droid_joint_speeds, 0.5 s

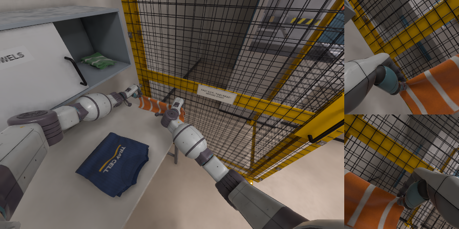R joints 35 8 -41 86 -46 -70 73, 808 -61 132, 56 -26 -78, 71 -34 62, 0, tips 20 44 154, 30 63 155, 6 64 155. L joints 73 36 -91 50 43 14 38, 969 272 131, 57 -27 -78, -70 33 -63, 0, tips 23 -45 154, 30 -63 155, 5 -60 153. Torso joints 562. Base. Head 0 46. Camera 116 0 763, 69 0 -72, 0 -100 0

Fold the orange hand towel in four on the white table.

[0.00, 0.00, 0.00, 0.01, 0.00, 0.00, 0.00, 1.00, 0.000, 0.000, 0.000, 0.000, 0.000, 0.000, 0.000, 0.000, 0.000, 0.00, 0.01, 0.01, 0.01, 0.00, 0.00, -0.01, 1.00, 0.000, 0.000, 0.000, 0.000, 0.000, 0.000, 0.000, 0.000, 0.000, 0.000, 0.001, 0.000, 0.000, 0.00, 0.00]
